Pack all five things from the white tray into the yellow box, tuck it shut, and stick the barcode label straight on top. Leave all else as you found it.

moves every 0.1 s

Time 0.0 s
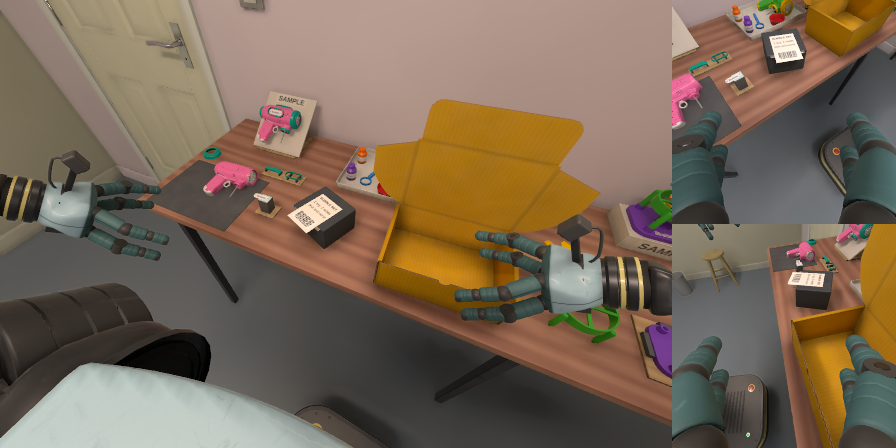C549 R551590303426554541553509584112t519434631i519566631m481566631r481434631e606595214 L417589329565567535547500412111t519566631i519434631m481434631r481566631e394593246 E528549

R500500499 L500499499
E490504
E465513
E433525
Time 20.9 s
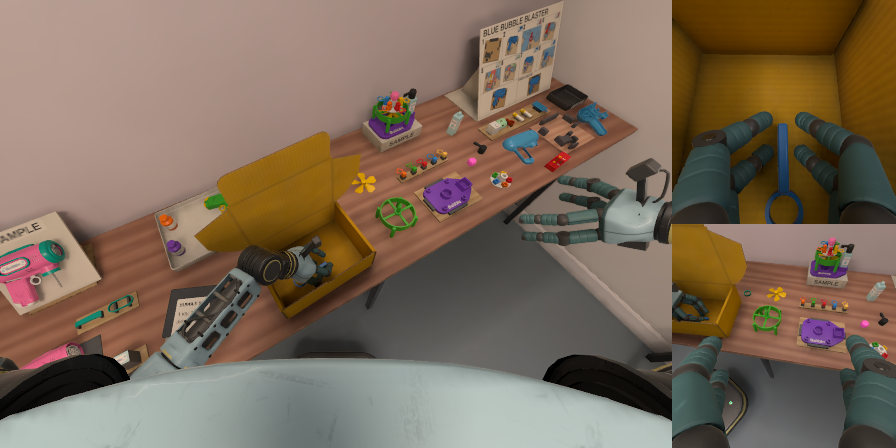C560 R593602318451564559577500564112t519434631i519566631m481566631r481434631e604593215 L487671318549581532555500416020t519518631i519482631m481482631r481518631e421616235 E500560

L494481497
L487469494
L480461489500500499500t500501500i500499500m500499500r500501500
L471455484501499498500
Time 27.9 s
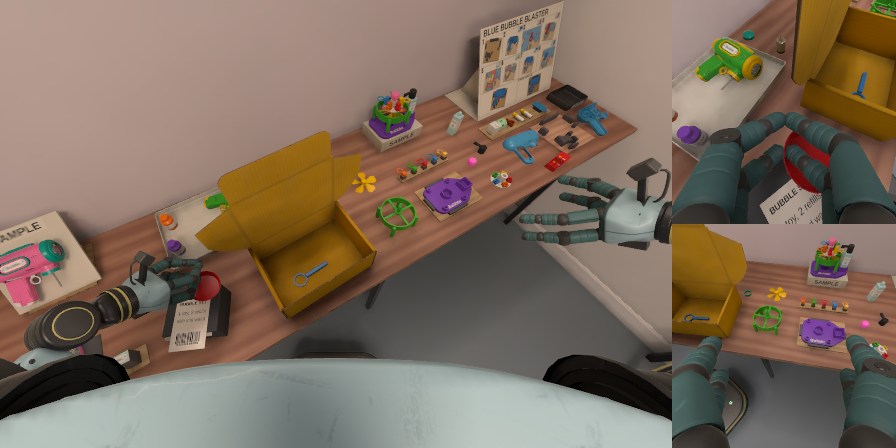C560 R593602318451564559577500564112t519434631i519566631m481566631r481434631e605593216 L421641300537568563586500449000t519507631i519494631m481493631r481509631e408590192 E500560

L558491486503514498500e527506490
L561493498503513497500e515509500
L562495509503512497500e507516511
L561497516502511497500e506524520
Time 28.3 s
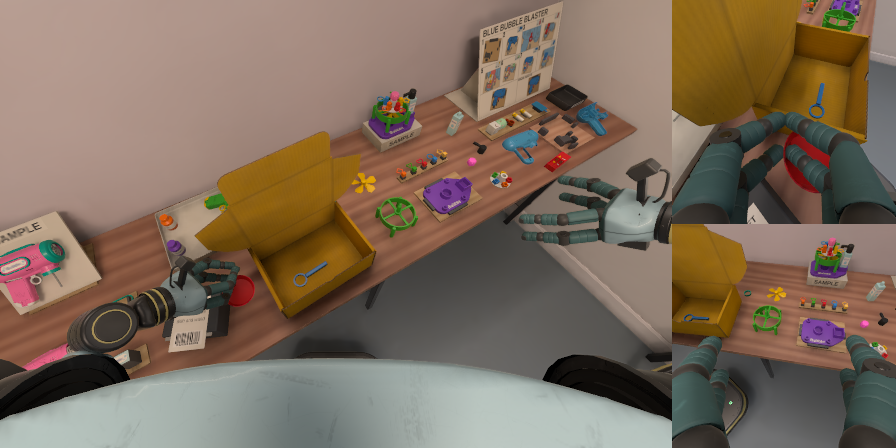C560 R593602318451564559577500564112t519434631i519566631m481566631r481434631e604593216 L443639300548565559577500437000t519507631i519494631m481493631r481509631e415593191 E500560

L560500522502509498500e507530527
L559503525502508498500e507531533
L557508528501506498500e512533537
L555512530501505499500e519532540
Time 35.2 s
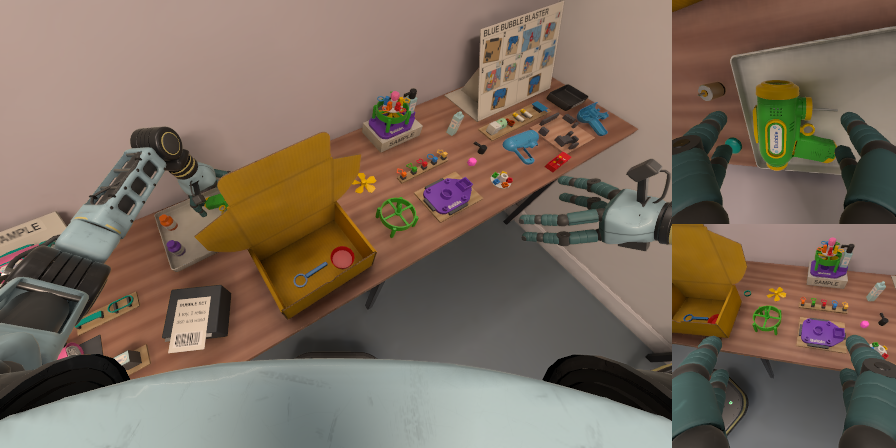C560 R593602317451564559577500564112t519434631i519566631m481566631r481434631e604593215 L418653359521597509410523462106t519561632i519439631m481439631r481561631e401592277 E500560

L505524501
L506527502500502500500
L506527502
L506525501t500495500i500506500m500506500r500494500
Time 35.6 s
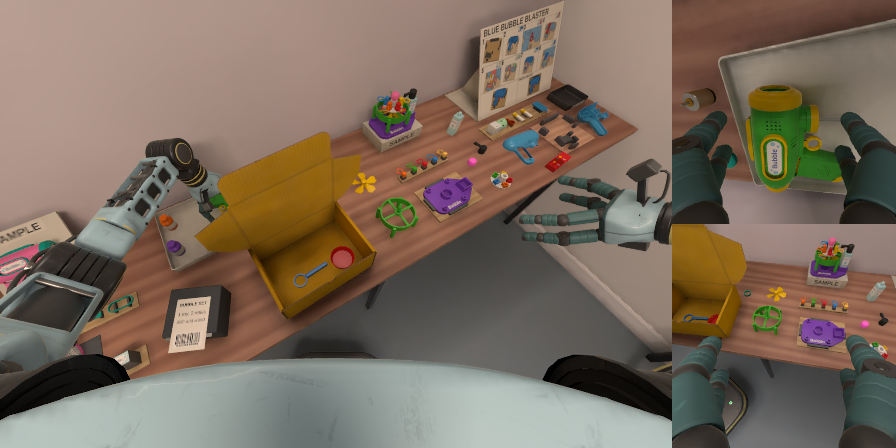C560 R593602317451564559577500564112t519434631i519566631m481566631r481434631e604593215 L420662359521597508409523464106t519561632i519439631m481439631r481561631e406594280 E500560

L505522501t500489500i500512500m500512500r500488500
L504519500m500512500r500488500
L502512500t500490500i500511500m500512500r500489500
Lt500490500i500511500m500499500r500499500
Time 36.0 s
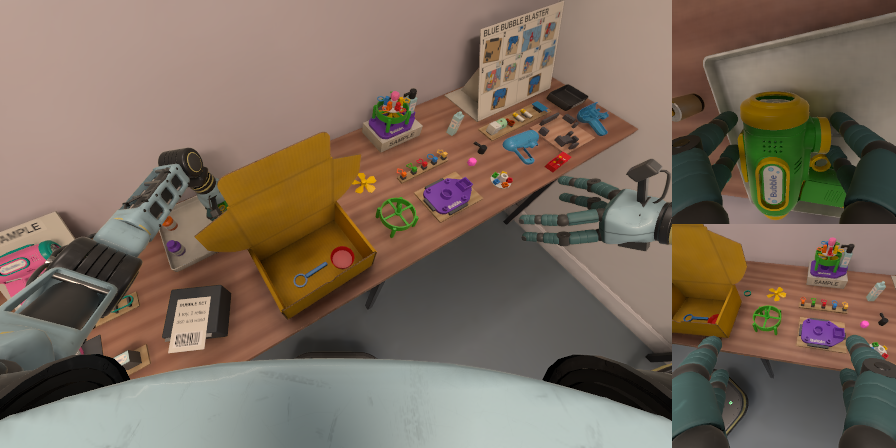C560 R593602317451564559577500564112t519434631i519566631m481566631r481434631e604593215 L421669360521597508409523464084t519550632i519450631m481450631r481550631e410594282 E500560

Lt500490500i500511500r500503500
Lt500503500i500511500
L500500499t500496500i500510500m500519500r500486500
Lt500486499i500523498m500531499r500470498
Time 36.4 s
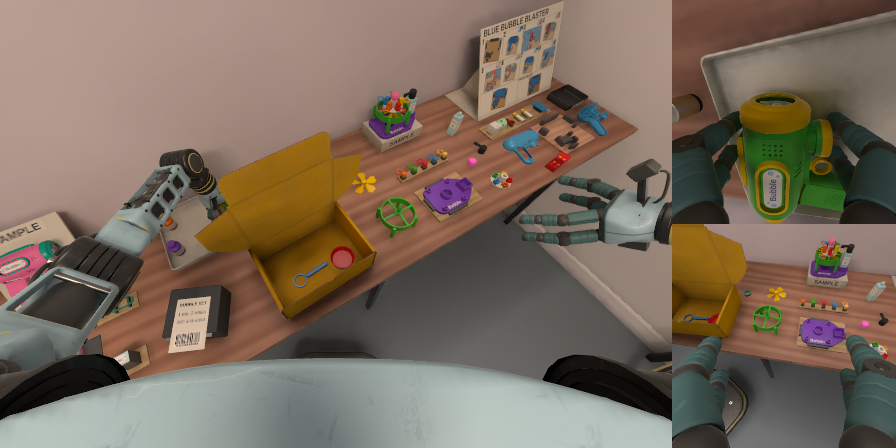C560 R593602317451564559577500564112t519434631i519566631m481566631r481434631e604593215 L422670360521597508409523464073t519548632i519458631m481449631r481550631e410594282 E500560

Lt500475497i500531494m500540495r500460494
Lm500536495r500467495
Lt500477498i500530494m500537495
hold
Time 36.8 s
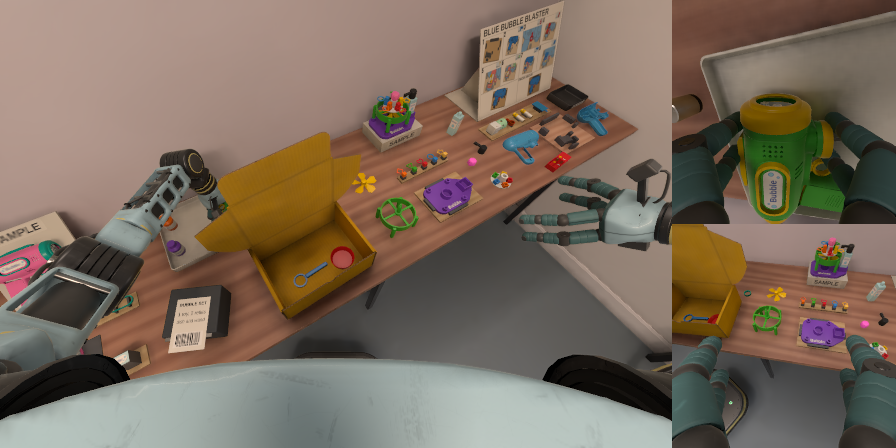C560 R593602317451564559577500564112t519434631i519566631m481566631r481434631e604593215 L422670360521597508409523464069t519545631i519460631m481451631r481544631e410594282 E500560

L499495499
L499490499
L499482499
L500476499
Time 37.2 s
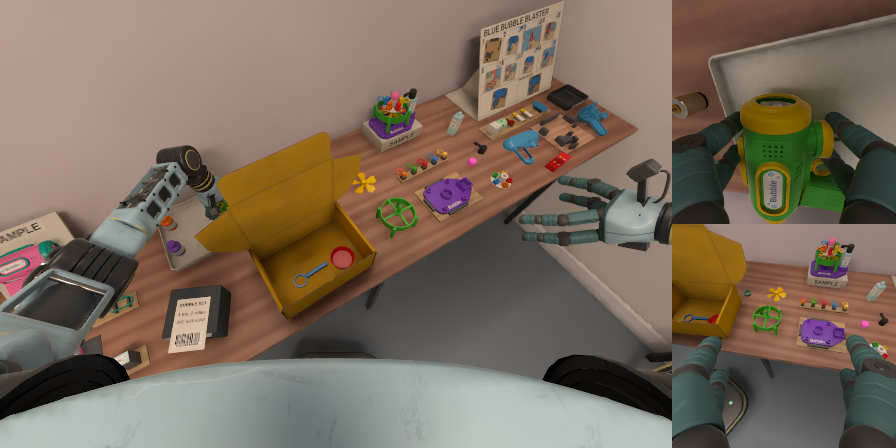C560 R593602317451564559577500564112t519434631i519566631m481566631r481434631e604593215 L421666360521597508409522464069t519545631i519460631m481451631r481544631e409594281 E500560

L500475499
L500479499
L500487499
hold
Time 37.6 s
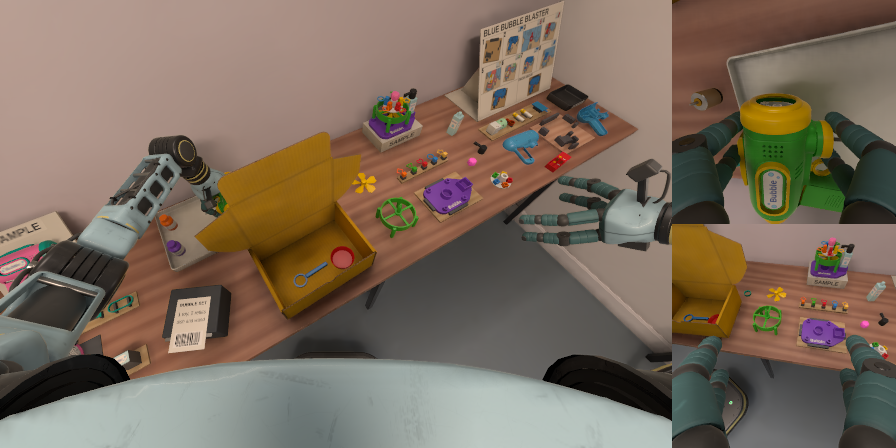C560 R593602317451564559577500564112t519434631i519566631m481566631r481434631e604593215 L422659360521597508409522464069t519545631i519460631m481451631r481544631e406593280 E500560

hold
hold
L500489497500498500500
L501476495500495500500
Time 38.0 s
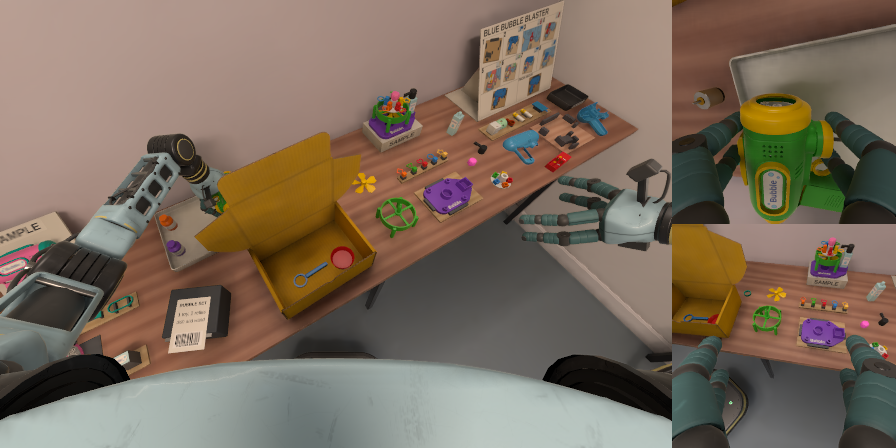C560 R593602317451564559577500564112t519434631i519566631m481566631r481434631e604593215 L422657360521597508410522463069t519545631i519460631m481451631r481544631e405593280 E500560

L503459492500491500500
L505446489500488500500
L507437487500485500500
L508433486500484500500
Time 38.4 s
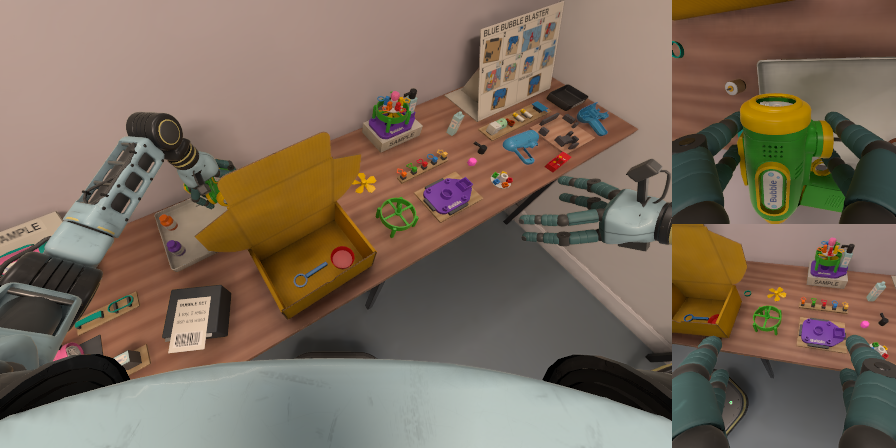C560 R593602317451564559577500564112t519434631i519566631m481566631r481434631e604593215 L424639356519598512417522450069t519545631i519460631m481451631r481544631e399592275 E500560

L509433484500483499500
L509433484500483499500
L510433483499483499500
L510433482499483499500e487479507
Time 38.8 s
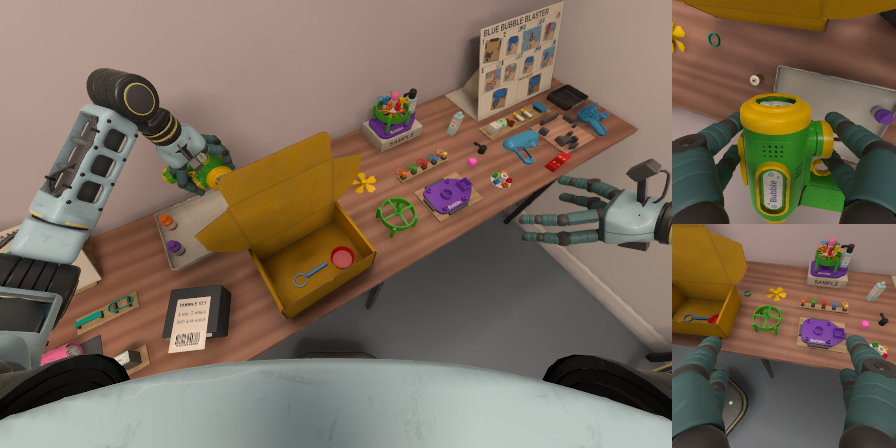C560 R593602317451564559577500564112t519434631i519566631m481566631r481434631e604593215 L427615351516597516429523433069t519545631i519460631m481451631r481544631e395589274 E500560

L512434480499483499500e482469508
L513435478500482500500e480462508
L516437474500481500500e482459508
L518440470499481499500e484458507
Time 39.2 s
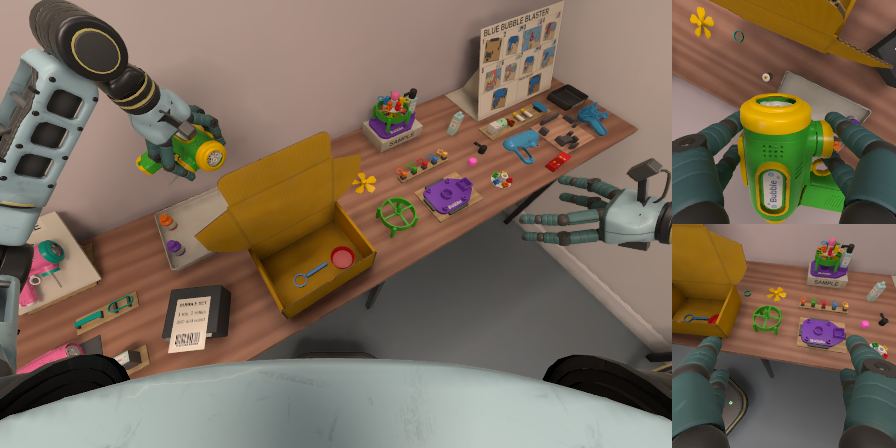C560 R593602317451564559577500564112t519434631i519566631m481566631r481434631e604593215 L432592343512597520446523419069t519545631i519460631m481451631r481544631e388577277 E500560

L522445465499480499500e488459507
L525450460499479499500e491462506
L530460454499478499500e494463506
L535471449499478499500e496466506
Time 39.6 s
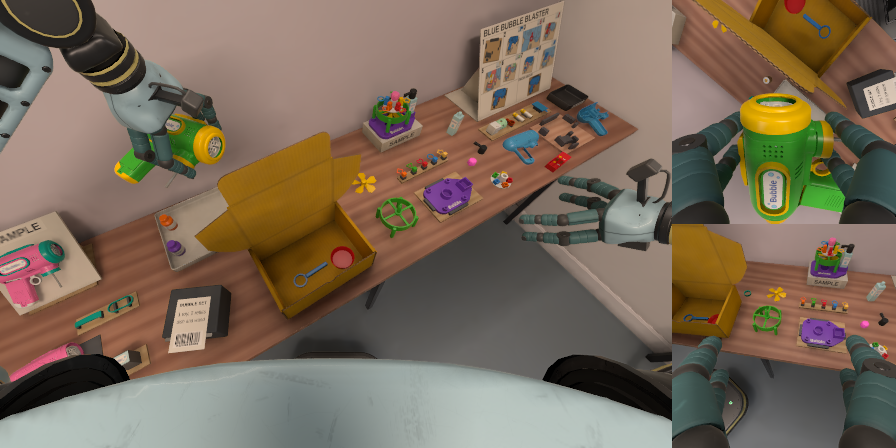C560 R593602317451564559577500564112t519434631i519566631m481566631r481434631e604593215 L441576329507597522469523408069t519545631i519460631m481451631r481544631e384563279 E500560

L538489447499478499500e499469506
L540505448499478499500e503472508
L539523454499479499500e506478510
L538537461499481499500e510486514
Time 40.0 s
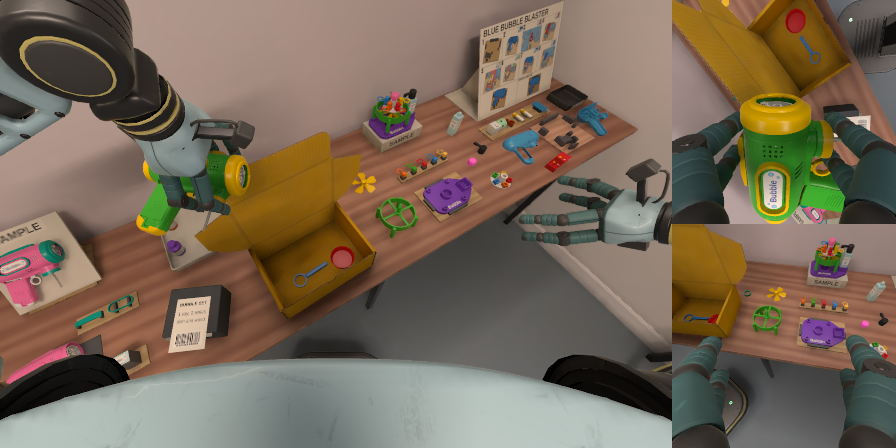C560 R593602318451564559577500564112t519434631i519566631m481566631r481434631e604593215 L455579313501597523494523403069t519545631i519460631m481451631r481544631e385553282 E500560

L535548471499484498500e516500517
L532555481499486498500e520513519
L528560491499487498500e522523518
L525563499499489499500e522528516
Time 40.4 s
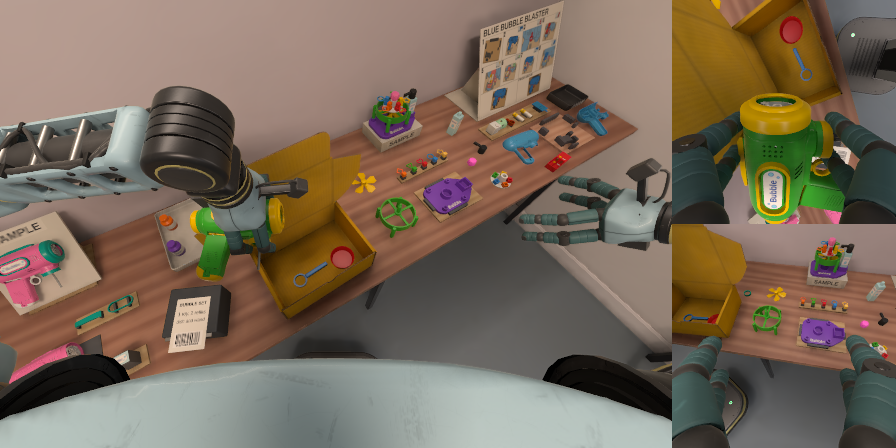C560 R593602318451564559577500564112t519434631i519566631m481566631r481434631e604593215 L466599307498597522512522403069t519545631i519460631m481451631r481544631e391556288 E500560

L521564505500490499500e520531511
L519565509500491499500e520532508
L517565512501491499500e519530506
L516565514501492499500e520530504
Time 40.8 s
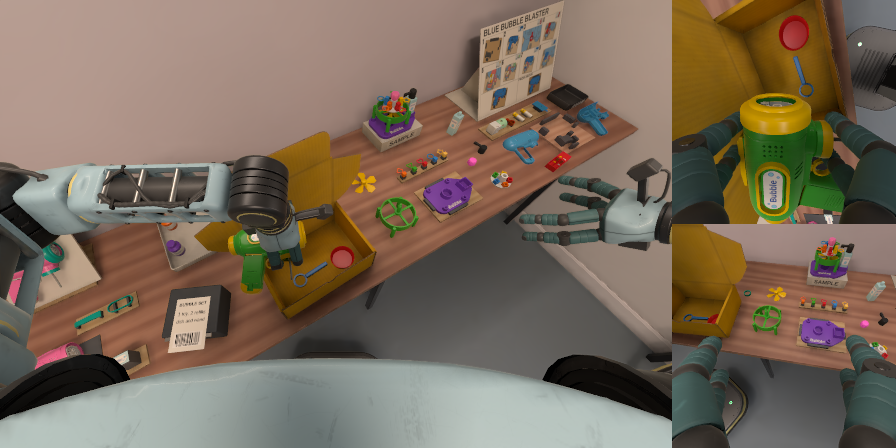C560 R593602317451564559577500564112t519434631i519566631m481566631r481434631e604593215 L473622311495598521523522405069t519545631i519460631m481451631r481544631e398567292 E500560

L514564516501492500500e521532502
L513563516500493500500
L511557514501493500500
L509551513501494500500
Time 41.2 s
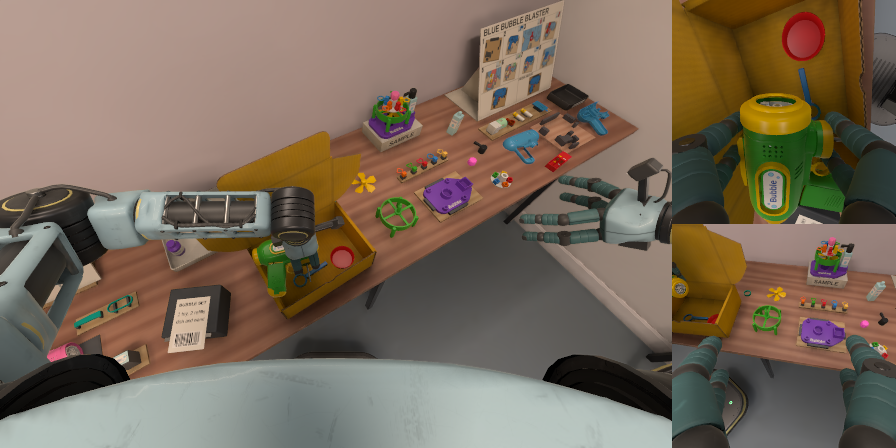C560 R593602317451564559577500564112t519434631i519566631m481566631r481434631e604593215 L478643316493598521532522408069t519545631i519460631m481451631r481544631e406577292 E500560

L508547512501495499500
L507546511501496499500
L506543510501497500500
L504540508501497500500
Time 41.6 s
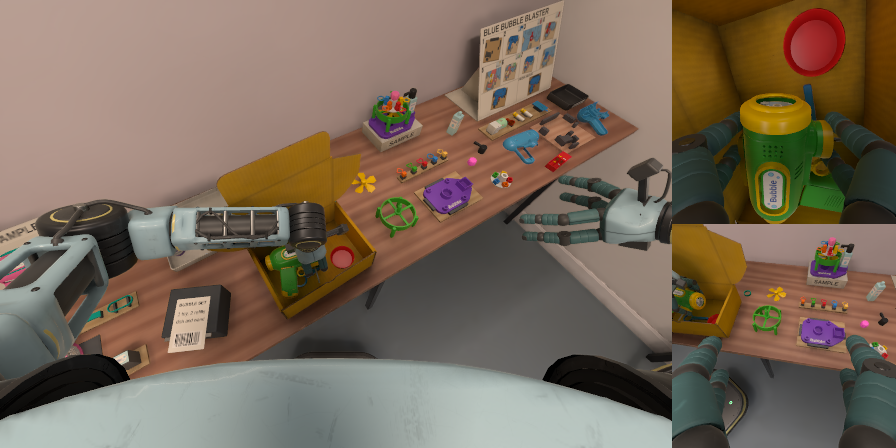C560 R593602317451564559577500564112t519434631i519566631m481566631r481434631e604593215 L480659321491597521536522410069t519545631i519460631m481451631r481544631e412585291 E500560

L503534506e514511498
L502527503e511508499
L501518502500499499500
L500512501t499483500i501523497m501528498r501477498
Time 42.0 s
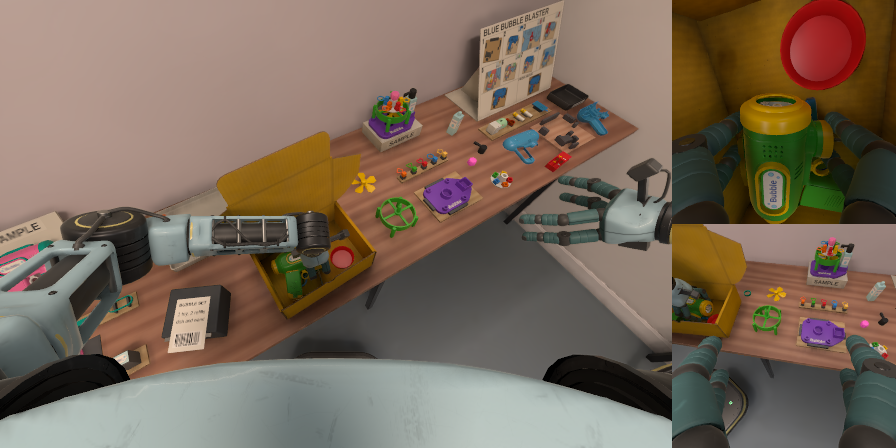C560 R593602317451564559577500564112t519434631i519566631m481566631r481434631e604593215 L481668322491598520538522410069t519545631i519460631m481451631r481544631e416588291 E500560

L499507500t500494500i500508499m500509500r500492500
L499505499t500501500i500499500m500499500r500501500
Lt500503500i500497500m500497500r500503500
Lt500505500i500496500m500496500r500506500
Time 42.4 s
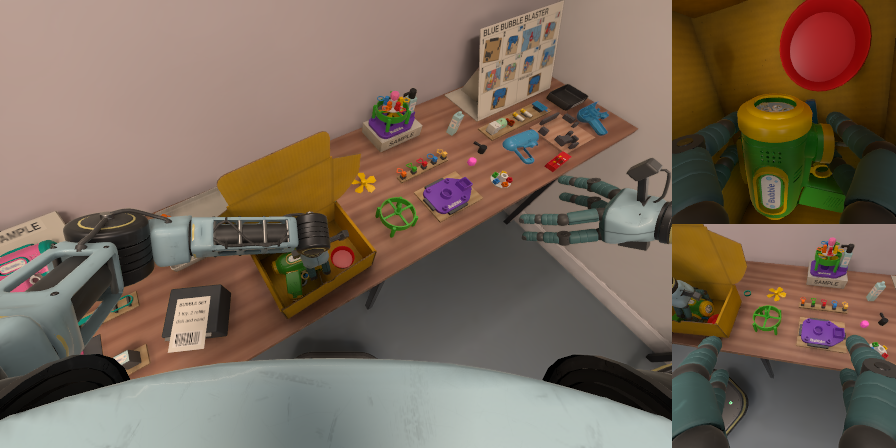C560 R593602318451564559577500564112t519434631i519566631m481566631r481434631e604593215 L481670322492598520539522410074t519548631i519457631m481448631r481546631e417589291 E500560

Lt500513500i500482500m500488500r500515500
Lt500511500i500484500m500488500
Lt500507500i500488500m500492500r500509500
Li500496499m500501500
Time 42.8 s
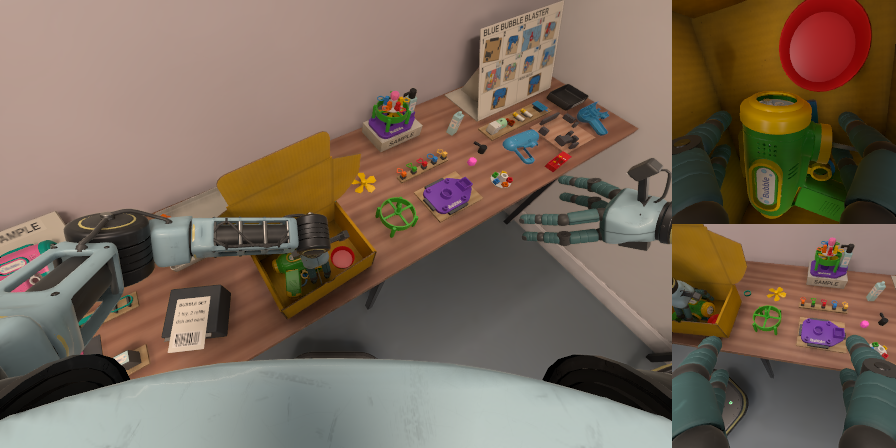C560 R593602317451564559577500564112t519434631i519566631m481566631r481434631e604593215 L481670322492598520538522410100t519559631i519442632m481437631r481559631e417589291 E500560

Lm500505500
L499498500m500504500
L498491498
L497482495500499501500
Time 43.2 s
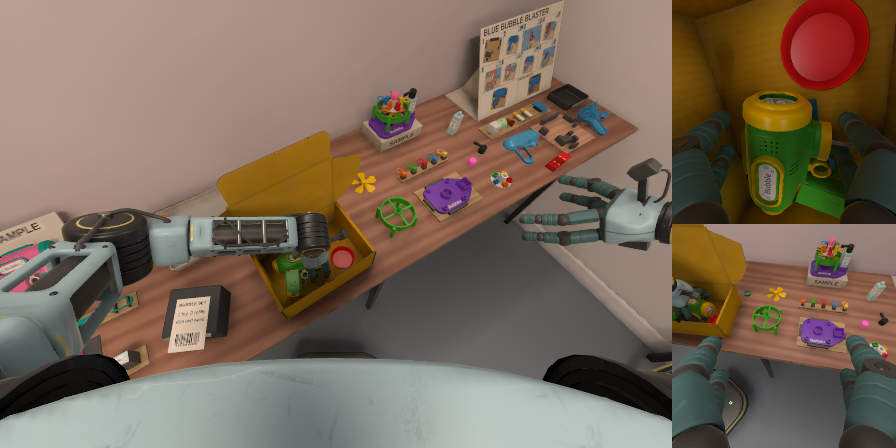C560 R593602317451564559577500564112t519434631i519566631m481566631r481434631e604593215 L481668322492598520538522410100t519559631i519442631m481442631r481559631e416589290 E500560

L494469490500498501500
L490459486500496502500t500494500i500506500m500506500r500495500
L485451482499494502500t500488500i500512500m500512500r500489500e480482502
L481447478498493502500t500488500i500512500r500489500e478480501
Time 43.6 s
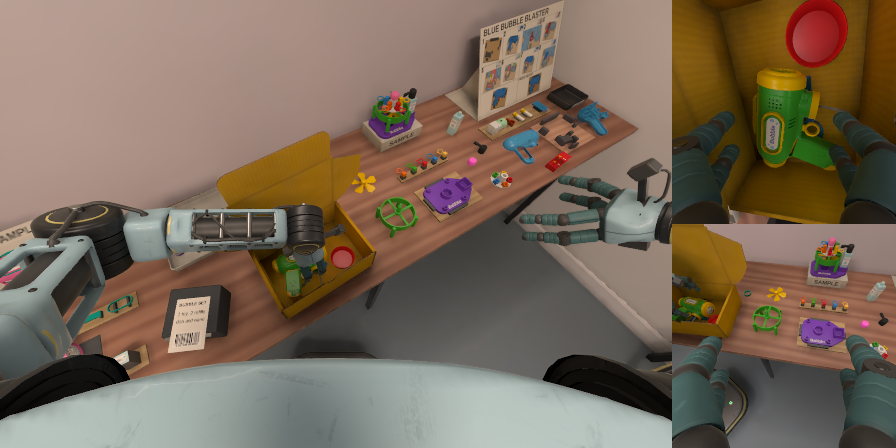C560 R593602317450564559577500564112t519434631i519566631m481566631r481434631e604593215 L477654317489597520543522412086t519551631i519449631m481448631r481553632e411585291 E500560

L477445475498492502500t500488500i500512500m500511500r500489500e477480499
L475445474497491503500t500488500i500512500m500511500r500489500e477481497
L474445474497490503500t500488500i500512500m500511500r500489500e478482496
L472446474496489503500t500488500i500512500m500511500r500489500e479481495
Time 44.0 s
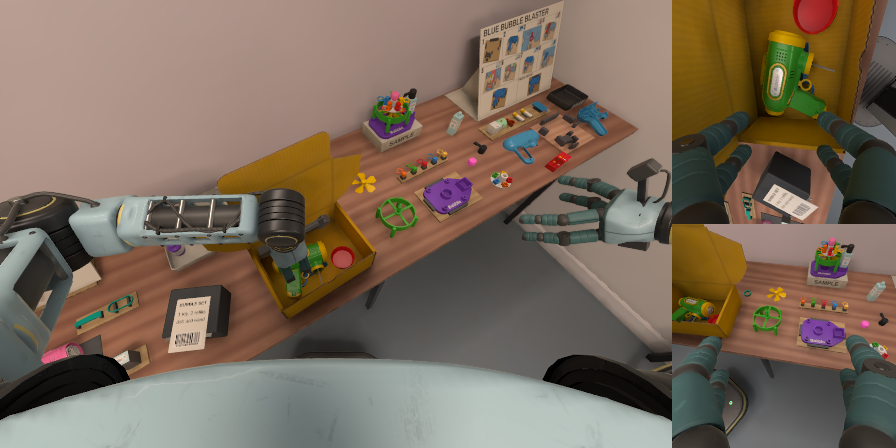C560 R593602317450564559577500564112t519434631i519566631m481566631r481434631e604593215 L469634308485598516551521417058t519537631i519462631m481460631r481541632e402578290 E500560

L470447475496489502500t500488500i500512500m500512500r500489500e477479493
L467448476495488502500t500495500i500506500m500512500r500488500e474468493
L463449481495487501500t500495500i500505500m500505500r500494500e469457489
L459451487496486499500i500504500m500505500r500495500e464456479
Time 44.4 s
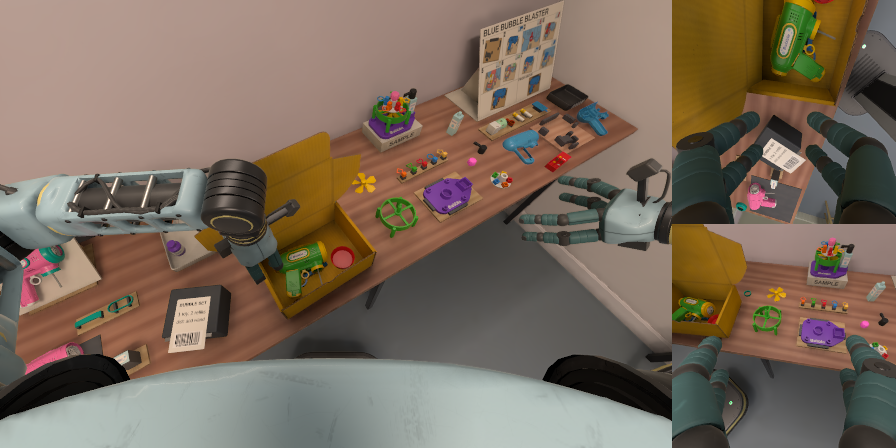C560 R593602318450564559577500564112t519434631i519566631m481566631r481434631e604593215 L457616300483598509563518424042t519528631i519470631m481471631r481530632e393567287 E500560

L454455497497486497500t500496499i500505499m500504499r500496499
L450461506498486495500t500492498i500512497m500512497r500488497
L446472517500486493500t499500500i500501500m500501500r500498500
L444483525502486491500
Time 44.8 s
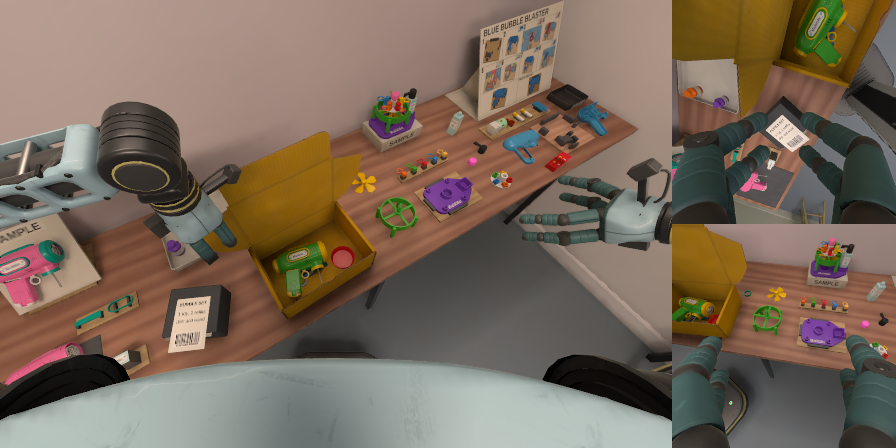C560 R593602318450564559577500564112t519434631i519566631m481566631r481434631e604593215 L440603304489599505576512436030t519524630i519477630m481477630r481524630e378556272 E500560

L444496530505487490500t500504501
L444506533507488489500r500502500
L446517532510489489500
L447525530512490489500
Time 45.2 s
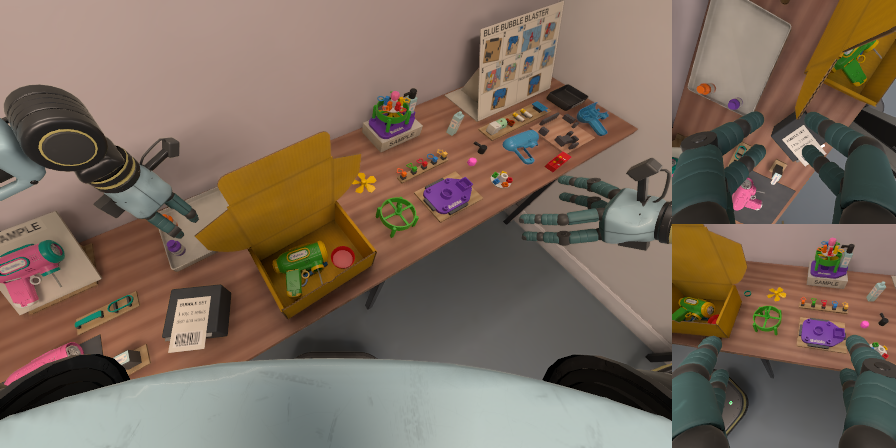C560 R593602318451564559577500564112t519434631i519566631m481566631r481434631e605593215 L421606315502599513585505448037t519527631i519474631m481474631r481526631e371552252 E500560

L450532525513490489500
L451538521514490490500
L454543518515489491500
L456547515516489491500
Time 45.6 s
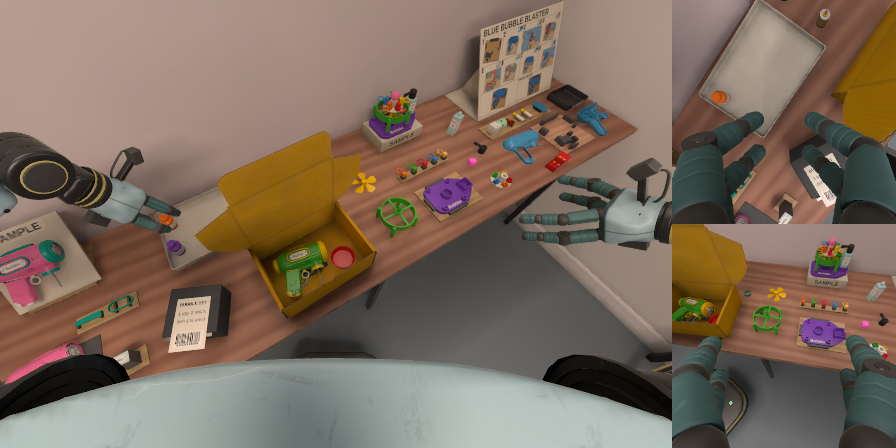C560 R593602318451564559577500564112t519434631i519566631m481566631r481434631e605593215 L405620324512595529592501460037t519527631i519473631m481473631r481526631e370549240 E500560

L458549512517490492500
L460551510517490493500
L463551508516490495500
L467550507515491496500
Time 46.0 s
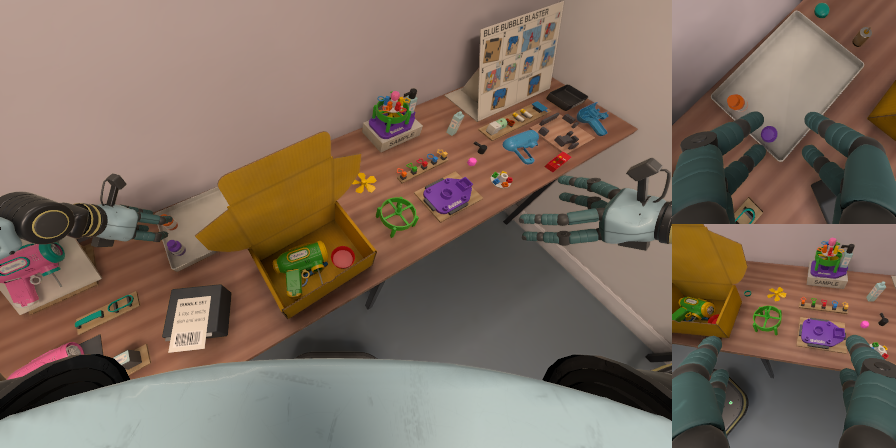C560 R593602318451564559577500564112t519434631i519566631m481566631r481434631e605593215 L391637329515586548596500472037t519527631i519473631m481473631r481527631e370549238 E500560

L476543505512494497500
L485534503508496498500
L493520501
L498509500502499500500
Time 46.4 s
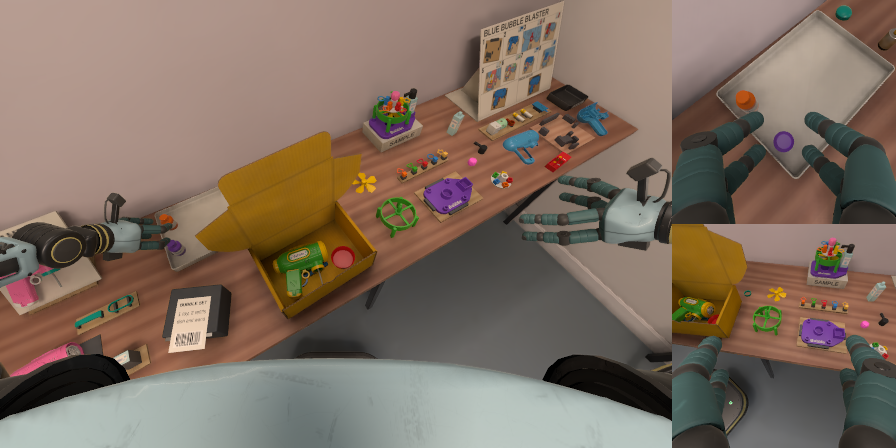C560 R593602318451564559577500564112t519434631i519566631m481566631r481434631e605593215 L385648330514581557597500476037t519527631i519473631m481473631r481527631e370553241 E500560

L500502499
hold
hold
L501509501
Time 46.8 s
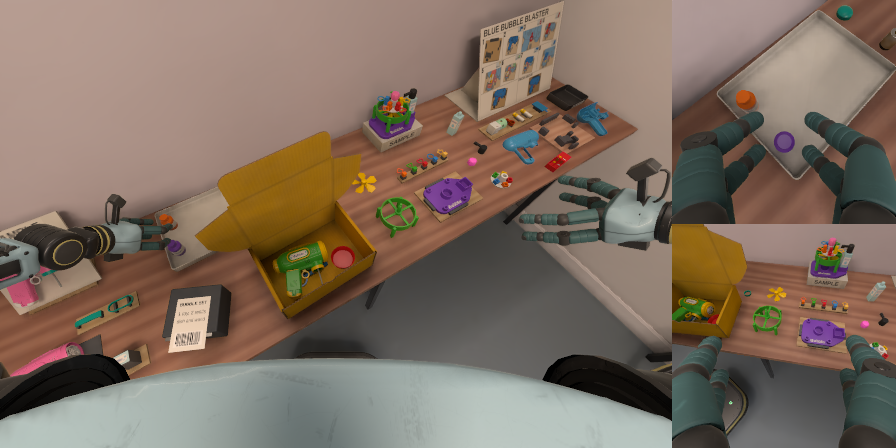C560 R593602318451564559577500564112t519434631i519566631m481566631r481434631e605593215 L385648330514581557597500476037t519527631i519473631m481473631r481527631e370553242 E500560

L501518504
L501525505
L501528504t500494500i500506500m500506500r500494500
L501526503t500488500i500512500m500512500r500488500
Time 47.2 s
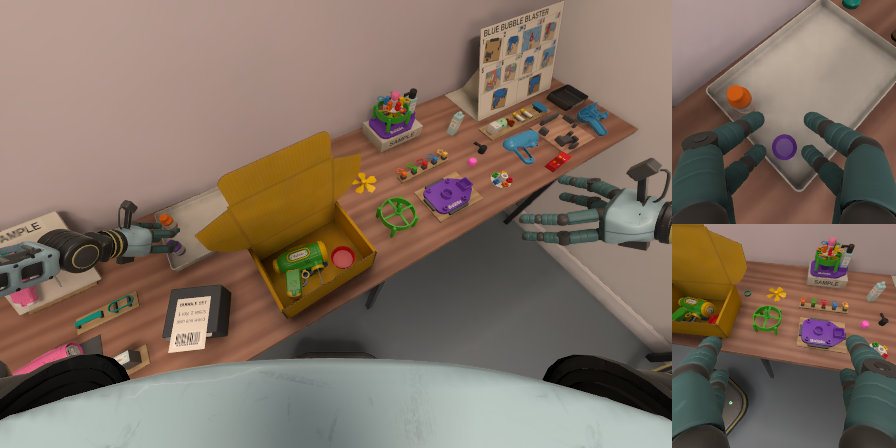C560 R593602318451564559577500564112t519434631i519566631m481566631r481434631e605593215 L386657332514581557597500476032t519524631i519475631m481475631r481524631e371557246 E500560

L500522502t500488500i500512500m500512500
L500514501t500497499i500505499m500505499r500496499
Lt500493497i500511496m500512496r500489496
Lt500490495i500517492m500519491r500481492
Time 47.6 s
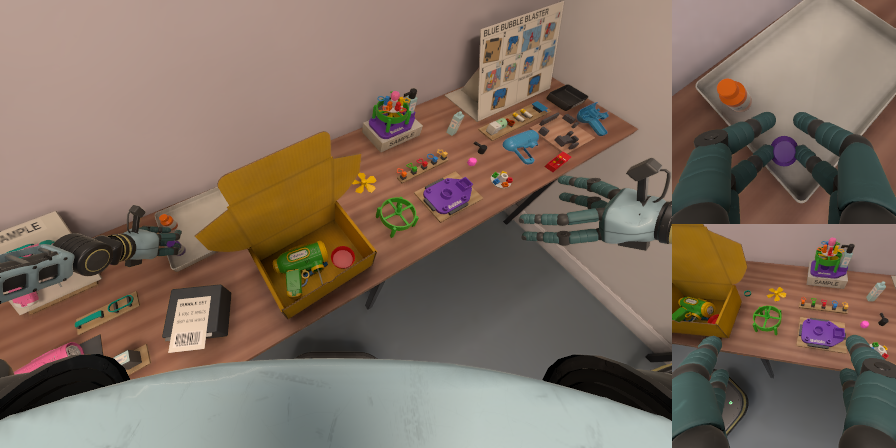C560 R593602318451564559577500564112t519434631i519566631m481566631r481434631e605593215 L386662333514581557597500476011t519514629i519487630m481484631r481517630e372561250 E500560

Lt500487495i500520491m500522490r500478491
hold
L500499499i500508496
L500495499t500501501i500499501m500513496r500487496
L500490499t500508503i500490504m500503499r500497499
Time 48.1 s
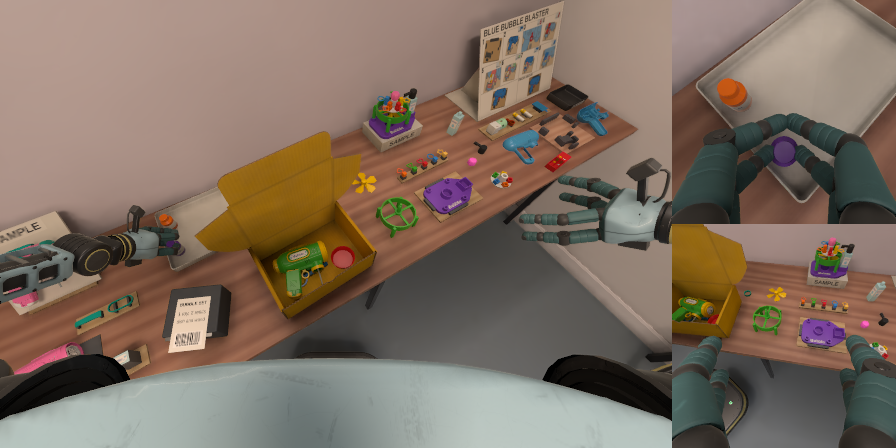C560 R593602318451564559577500564112t519434631i519566631m481566631r481434631e605593215 L386662332514581557597500476000t519508627i519496626m481484630r481517630e372561250 E500560

L500482499
L500476499t500503501i500495501m500507497r500493497
L500475500t500494498i500508497m500516494r500484494
L501479499t500488495i500516492m500522490r500478490
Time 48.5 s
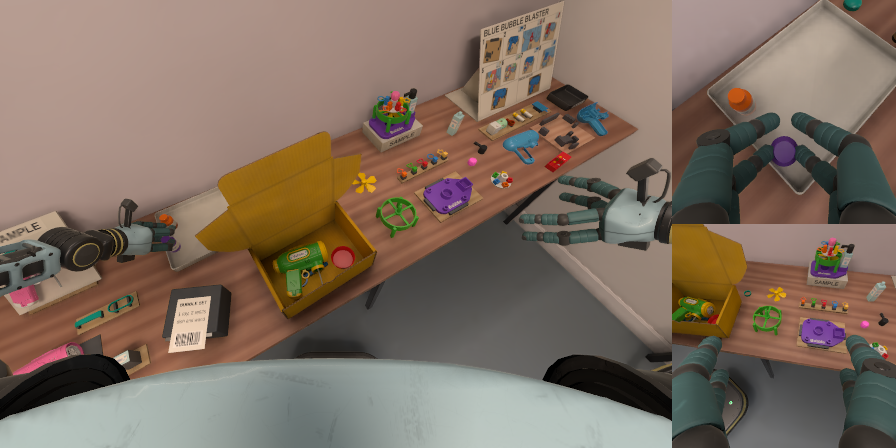C560 R593602318451564559577500564112t519434631i519566631m481566631r481434631e605593215 L385655333514581557597500476007t519513629i519490628m481484631r481517630e371557246 E500560

L501487499i500515493
Lt500494497i500509495
Lt500501501i500499501m500513495r500487496
Lt500508503i500490504m500503499r500497499
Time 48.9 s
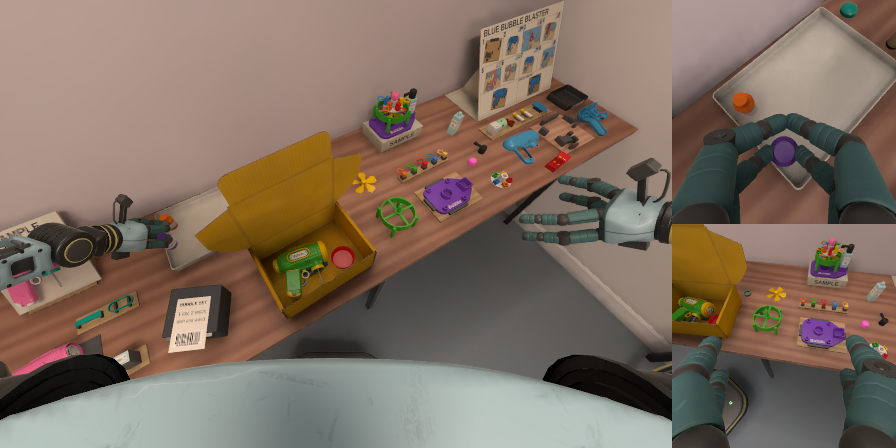C560 R593602318451564559577500564112t519434631i519566631m481566631r481434631e605593215 L386652332514581557597500476000t519508627i519496626m481484631r481517630e370556245 E500560

Li500490504
Lt500504501i500495502m500507498r500493498
Lt500495498i500507497m500515494r500484494
L501499499t500488495i500516492m500522490r500478490
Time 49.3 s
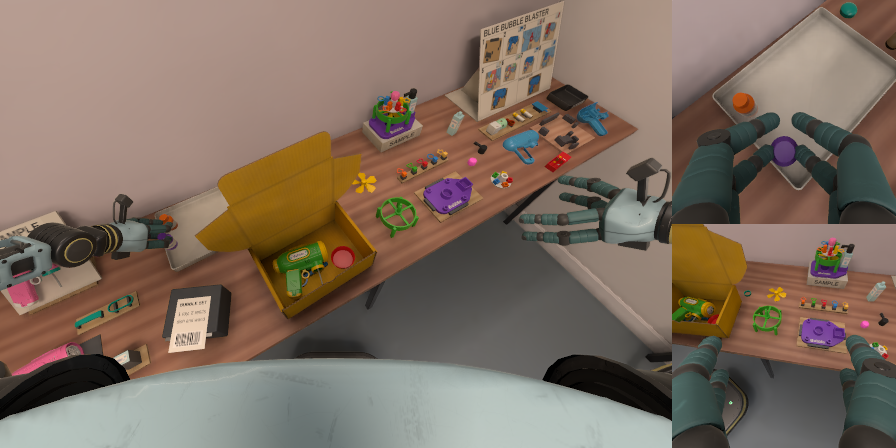C560 R593602318451564559577500564112t519434631i519566631m481566631r481434631e605593215 L386652333514581557597500476008t519513629i519489629m481484631r481517631e370556245 E500560

L502499499
Lt500494497i500509495
Lt500501501i500499501m500513495r500487496
Lt500508503i500490504m500504499r500497499
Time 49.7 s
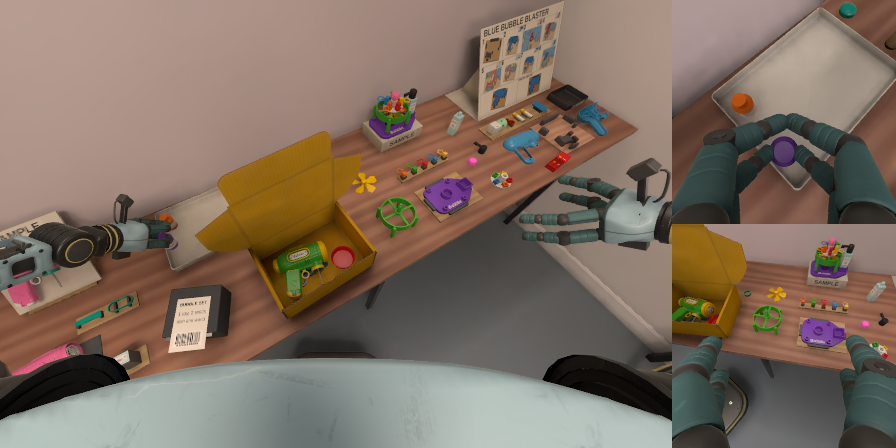C560 R593602318451564559577500564112t519434631i519566631m481566631r481434631e605593215 L386652333514581557597500476000t519508627i519496626m481484631r481516630e370556245 E500560

L500499499i500490504
Lt500504501i500495502m500507498r500493498
L502494499t500494498i500507497m500516494r500484494
L505485498499500500500t500488495i500516492m500522490r500478490
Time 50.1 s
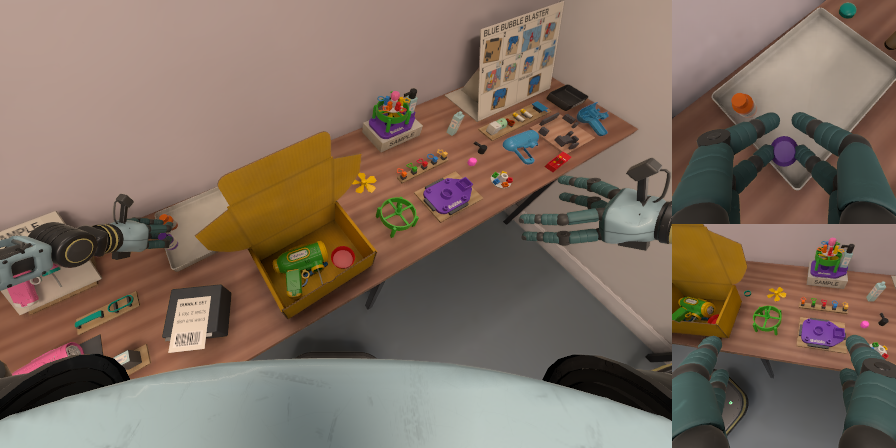C560 R593602318451564559577500564112t519434631i519566631m481566631r481434631e605593215 L386651333514581557597500476008t519513629i519489629m481484631r481517631e370555245 E500560

L512471496497501501500r500478490
L520457494495502501500t500494497i500509495
L528447493494503502500t500501501i500499501m500513495r500487496
L532442492493503502500t500508503i500490504m500503499r500497499
